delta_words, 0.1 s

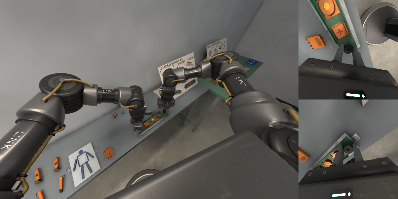R 110 600 428, 0 100 0, 99 0 13, 28. L -61 599 295, 0 100 0, 2 0 -100, 27. Base. Camera 638, 0 74 67, 100 0 0

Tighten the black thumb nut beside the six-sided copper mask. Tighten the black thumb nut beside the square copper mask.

R right 0 cw 30 close 11 L left 1 tipaway 0 close 10
